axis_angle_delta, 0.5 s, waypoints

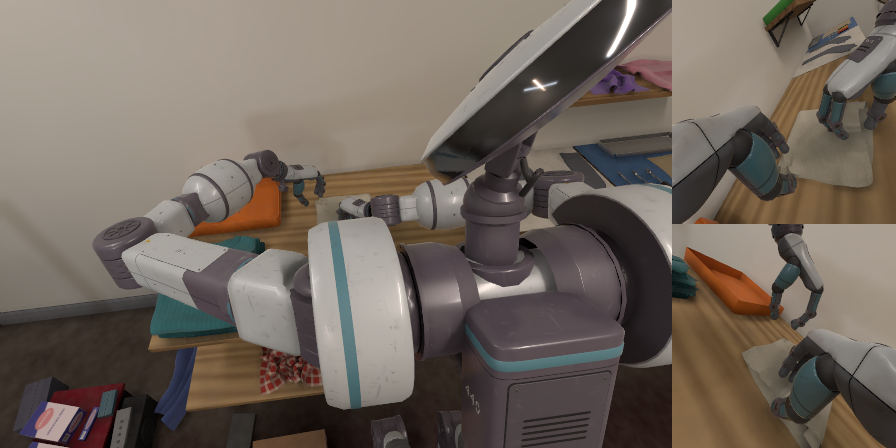R 656 130 808, 22 10 -97, 88 41 24, 38, tips 21 29 154, 30 87 154, 6 87 154. L 764 248 869, 9 -13 -99, -56 82 -15, 38, tips 21 -29 153, 30 -87 155, 6 -87 155. Base. Camera -178 213 1660, 71 -3 -71, -11 -99 -6

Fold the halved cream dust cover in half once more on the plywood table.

right position: 0.0 0.0 -0.3; rotation: 0.11 -0.96 -0.24 0.2; gripper: 4.0; thumb: 0.0 -0.2 0.0; index: 0.0 0.0 0.0; middle: 0.0 0.0 0.0
left position: -1.5 1.7 0.1; rotation: -0.19 -0.14 -0.97 6.6; gripper: 3.9; thumb: 0.0 0.0 0.0; index: 0.0 0.0 0.0; middle: 0.0 0.0 0.0
base: 0.0 0.0 0.0
